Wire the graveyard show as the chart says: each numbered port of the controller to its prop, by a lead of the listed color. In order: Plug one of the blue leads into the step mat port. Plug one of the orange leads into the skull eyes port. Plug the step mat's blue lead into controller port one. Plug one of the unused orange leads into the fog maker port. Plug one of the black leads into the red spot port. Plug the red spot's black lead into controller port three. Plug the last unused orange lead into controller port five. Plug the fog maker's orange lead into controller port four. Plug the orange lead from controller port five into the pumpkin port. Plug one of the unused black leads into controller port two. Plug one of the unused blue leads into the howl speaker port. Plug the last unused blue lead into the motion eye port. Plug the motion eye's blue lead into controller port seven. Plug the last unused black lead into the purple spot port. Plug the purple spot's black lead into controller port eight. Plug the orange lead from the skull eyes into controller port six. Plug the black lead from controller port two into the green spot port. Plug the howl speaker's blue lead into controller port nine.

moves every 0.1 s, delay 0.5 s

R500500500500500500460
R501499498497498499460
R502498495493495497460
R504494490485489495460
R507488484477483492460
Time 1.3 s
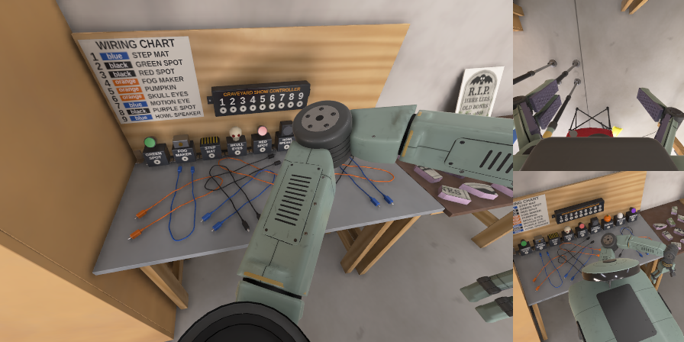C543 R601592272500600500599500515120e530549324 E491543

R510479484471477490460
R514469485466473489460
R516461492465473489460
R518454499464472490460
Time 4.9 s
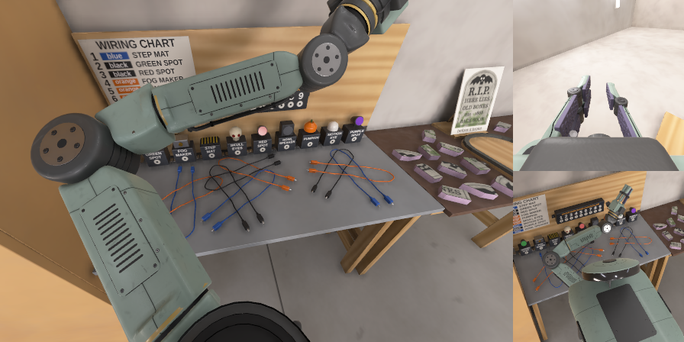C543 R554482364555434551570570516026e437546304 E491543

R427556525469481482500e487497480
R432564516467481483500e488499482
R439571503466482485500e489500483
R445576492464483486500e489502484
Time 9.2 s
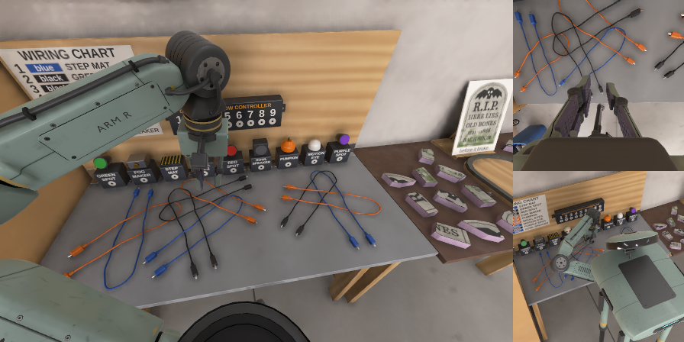C543 R473581329489599507599511507026e416546266 E491543

hold
hold
E502503
E516516
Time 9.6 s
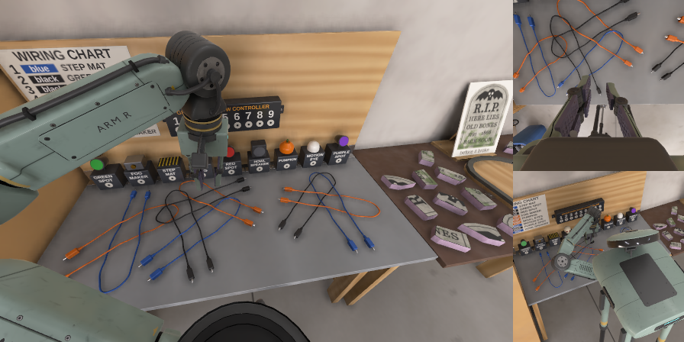C543 R473581329489599508599511507026e416546265 E491543

E533534
E542544
E533535
hold
hold
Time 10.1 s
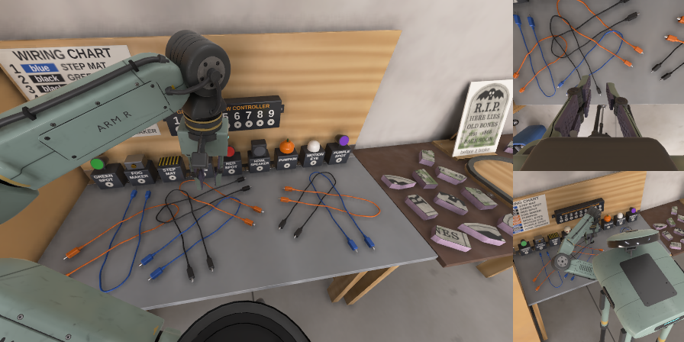C544 R474581330489599508599511505026e417546267 E492544

hold
hold
hold
hold
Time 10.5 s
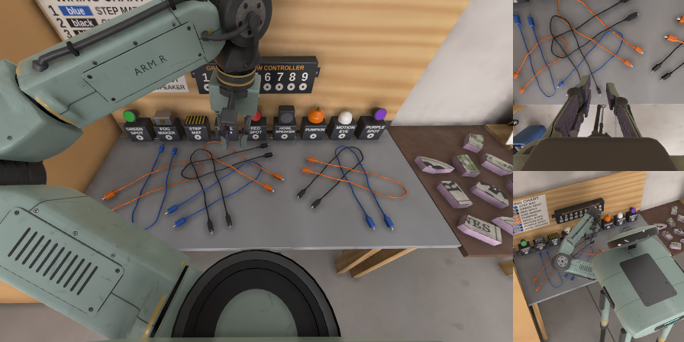C553 R489578334490599509599511491026e423542281 E501553

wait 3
R493503504
R485508510501499500500
R472515519502499499500e491505483
R461520527502498498500e489506478
R452524533503497497500e487518482
R449527535505497497500e487527487
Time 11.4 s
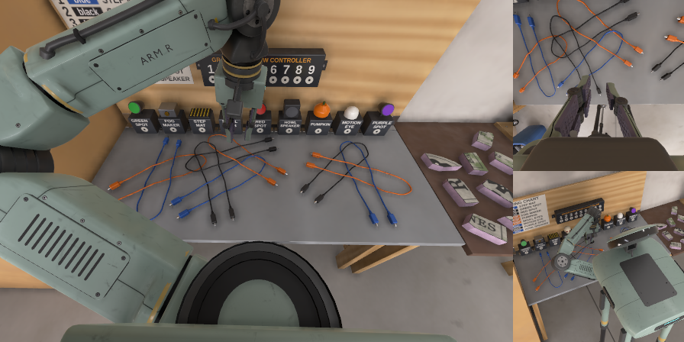C553 R490578335490599510599511490026e423543281 E501553

R446528537506496497500e488529489
R446527537506496497500e491527493
R447527536506496498500e493525495
R447528536506496498500e495525499
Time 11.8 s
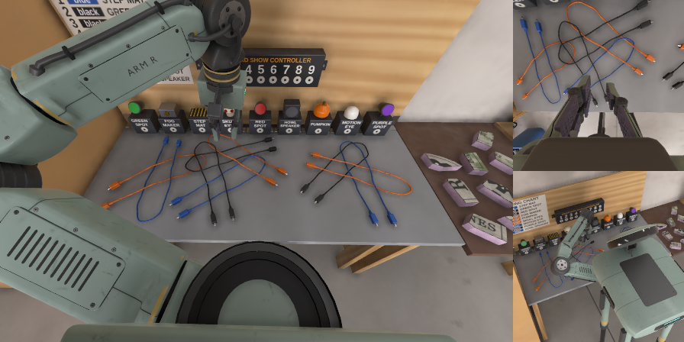C553 R477585344492599511599509493026e419548274 E501553

R448529536505496498500e497522502
R451529533505497499500e499527508
R461529526504498500500
R473528519503499500500
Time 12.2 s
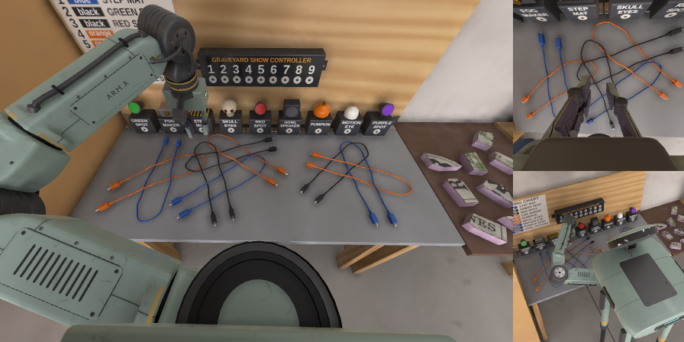C553 R454597360497598518600504499026e415560271 E501553

R485522511502499500500
R495516504
R499508501
hold
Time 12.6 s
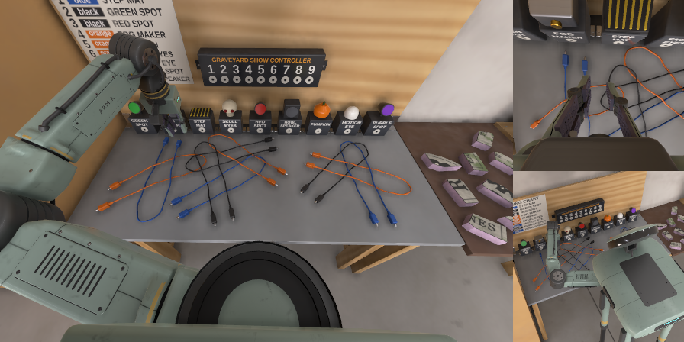C553 R432609374499597524600500504026e414571274 E501553

hold
R501500500
hold
hold
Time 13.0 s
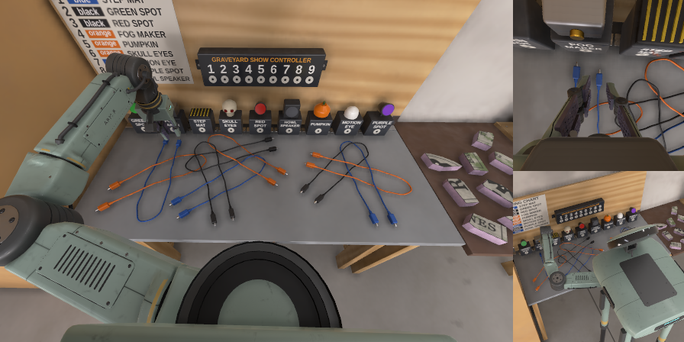C553 R427618378499597525600500505026e414575275 E501553

hold
hold
R500508500500503500500
R500517500501506500500
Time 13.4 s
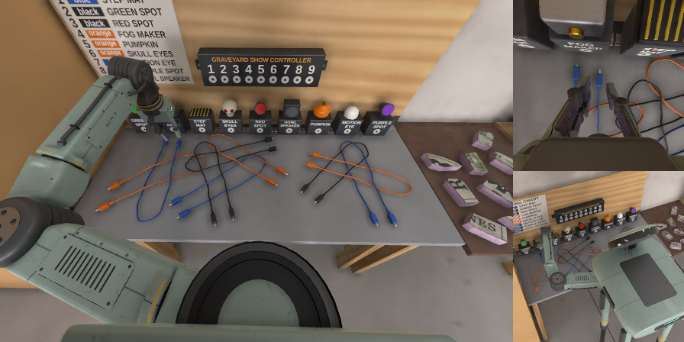C553 R427618378499597526600500505026e414575275 E501553

R500521500
R500520499500502500500
R500515500e500506499
R500511500500500500500e500502500
R499506500
R500503500
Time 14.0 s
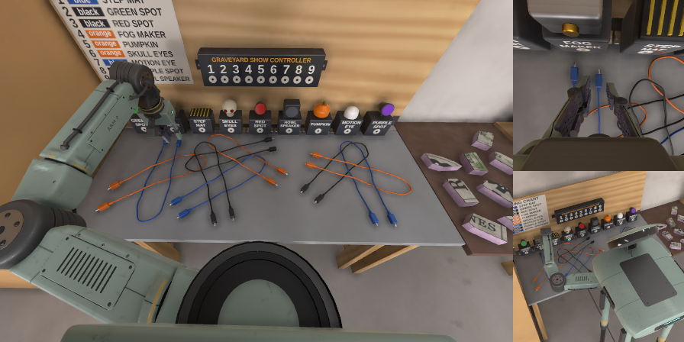C553 R427623378500596526600500500026e414579274 E501553

hold
hold
R500500500500500500474
hold
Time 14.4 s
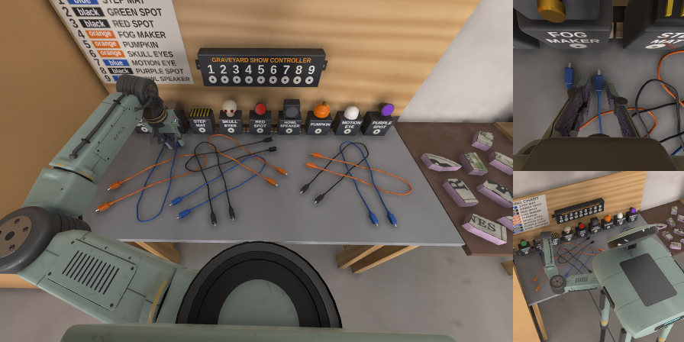C553 R427629378500597526600500499026e414581273 E501553

hold
hold
hold
hold
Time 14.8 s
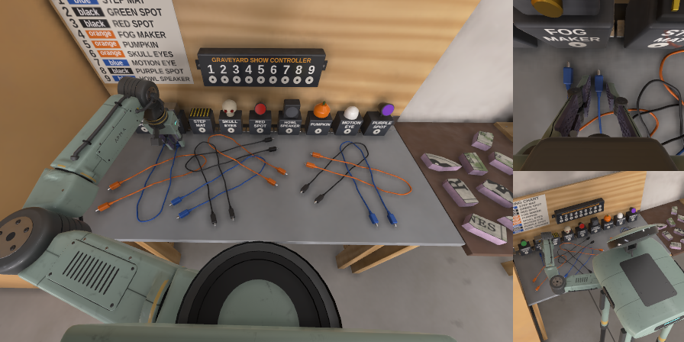C553 R427629378500596526600500499026e414582273 E501553

hold
hold
R500492500
R500482500
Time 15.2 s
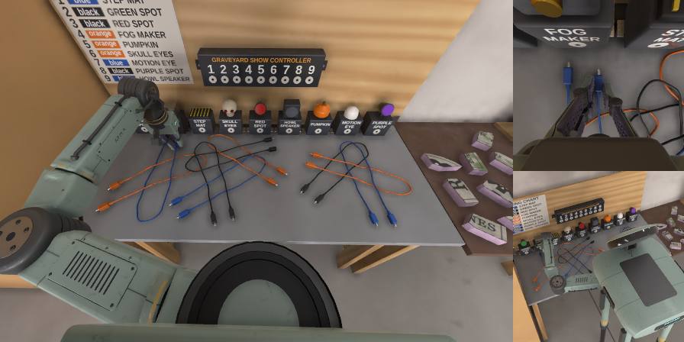C553 R427629378500596526600500499013e414582273 E501553

R503467498
R509458496e500477500
R525464489e499480496
R541481484500500500500e499491496
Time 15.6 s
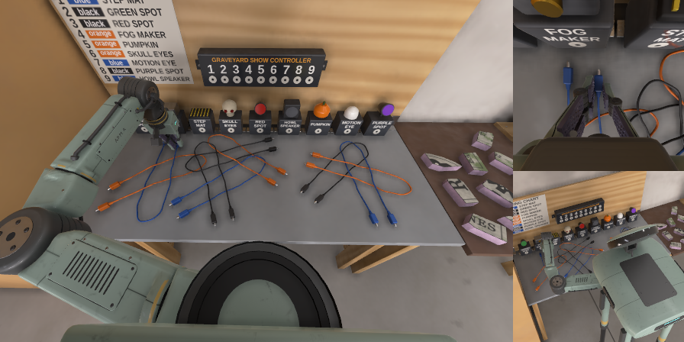C553 R427629378500596526600500499013e414581273 E501553

R543507491e500502501
R536527503e503510511
R522532516
R509527523
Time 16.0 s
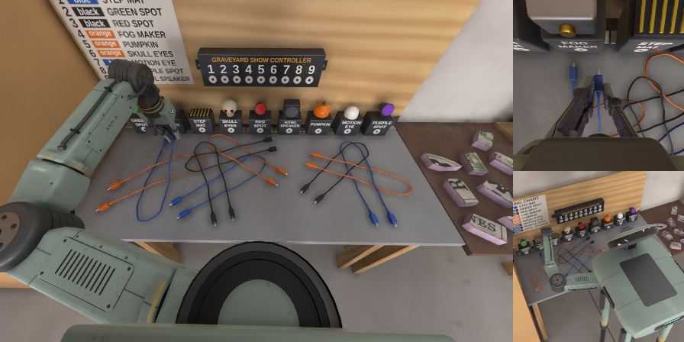C553 R430614377500596527600500499013e414573273 E501553

R501516520
R500508513
hold
R500501502
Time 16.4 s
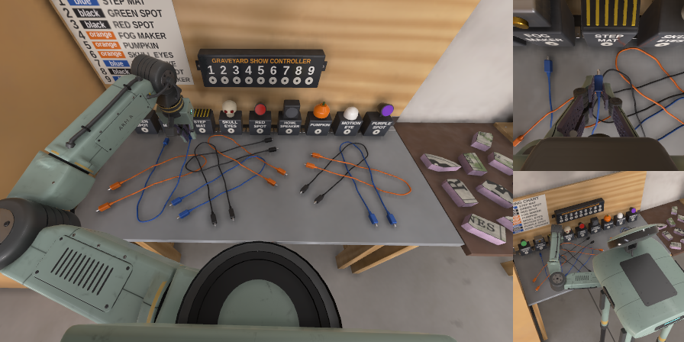C553 R446619375500596526600500499013e415577277 E501553

hold
hold
hold
hold
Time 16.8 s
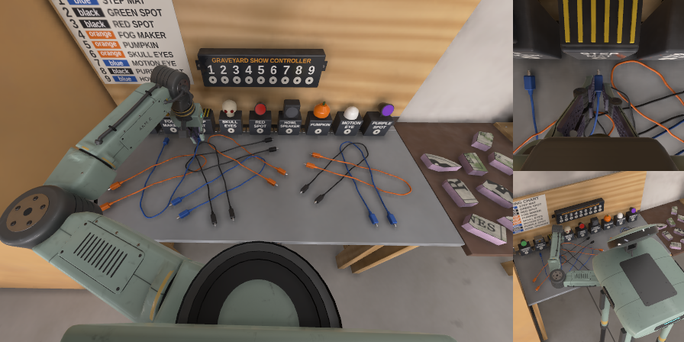C553 R447625383500596526600500499013e417579282 E501553

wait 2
R501499503
R501499506
R501499508
R500500508
R500500508
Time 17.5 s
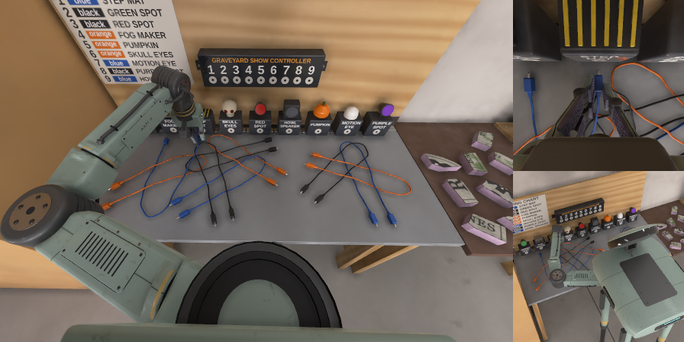C553 R447626383500596527600500499013e417579282 E501553

R500500508
R500499509501500500500
R500499509e501497506
R500500509e502497504
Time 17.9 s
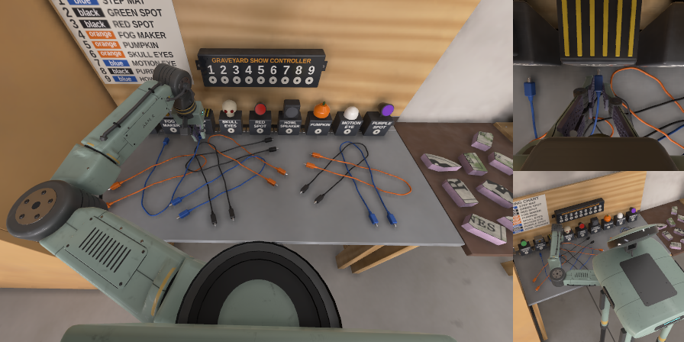C553 R448625386500596526600500499013e418579285 E501553

R500500509
hold
hold
hold
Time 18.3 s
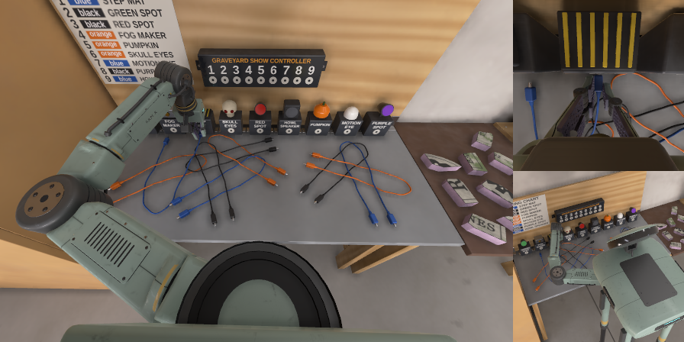C553 R448625388501597525600500499013e419578288 E501553

R500500502
R500500498
hold
R500499498
hold
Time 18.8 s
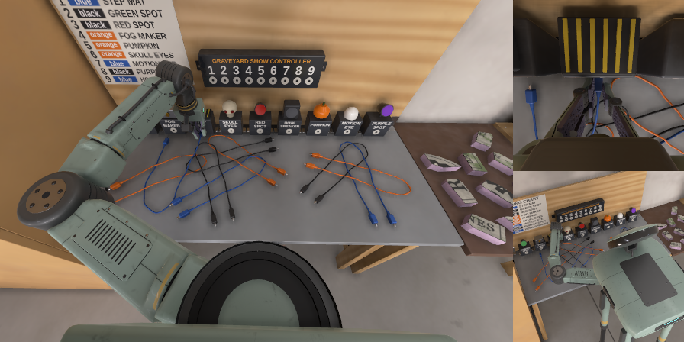C553 R448626389500597525600500499013e420578288 E501553

hold
R500499499499500500513
R500498499
R500492496500500500500
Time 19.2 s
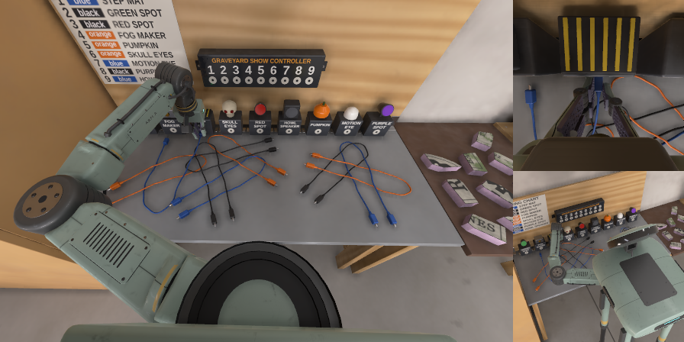C553 R447626388500596527600500499013e419579286 E501553

R499484491
R494472482500496500500e493484484
R487464473500491500500
R478469468500480500500
R470480468499468500500
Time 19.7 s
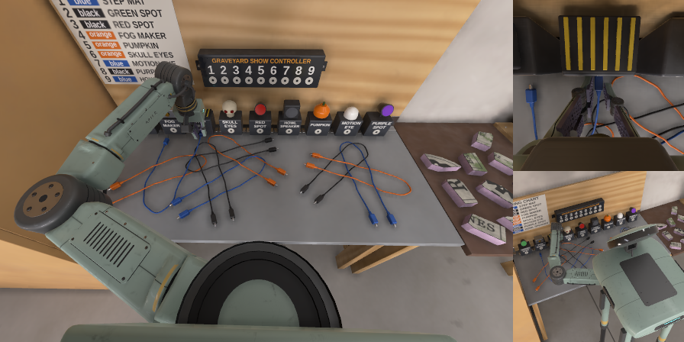C553 R447625388500596527600500499024e419578286 E501553

R465491470499461499500e493487474
R466497473500461499500
R466500474499459500500
R467501476499458500500e498493488
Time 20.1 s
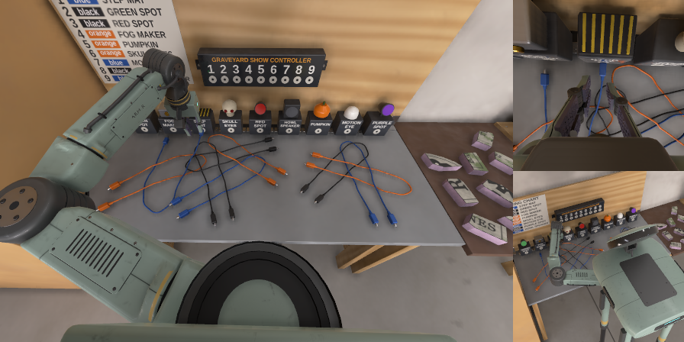C553 R444612379497596527600500509026e415571277 E501553

R469502477499458500500e499492491
R470502477499459500500e499495492
R470501477499459501500e500490493
R469501477500459501500e502479493
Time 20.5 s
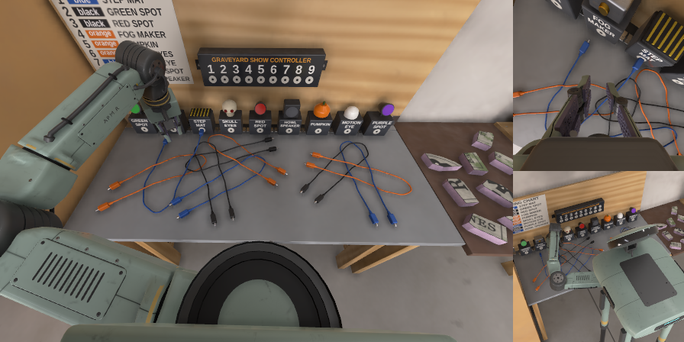C553 R429608366484596522579499561026e413567268 E501553

R468501475500458500500e502481493
R468502475500459500500e502482491
R466504474500461500500e502485492
R465506473500464500500e500494491
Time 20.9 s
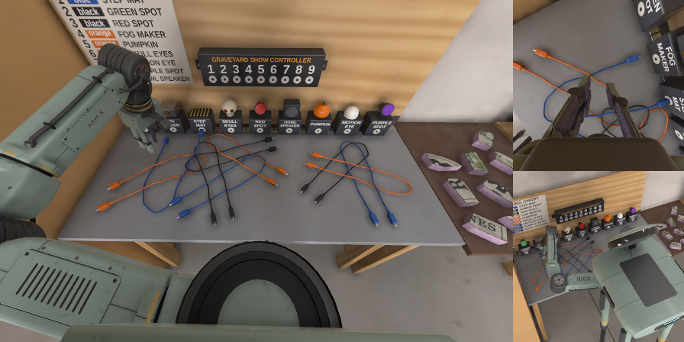C553 R416609356475597507528500596026e412564264 E501553

R470511477500471500500
R477515483500479500500
R487516490500489501500
R495513496
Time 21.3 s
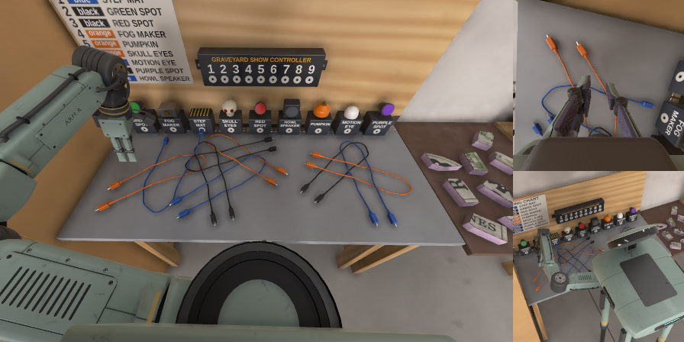C553 R402610345476597491467500594026e413556260 E501553

R500507500
hold
hold
hold
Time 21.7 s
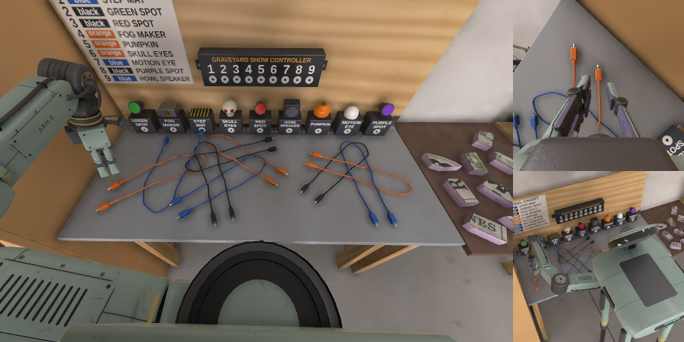C553 R390615336482597483433501574026e412559257 E501553

hold
hold
hold
R501509500
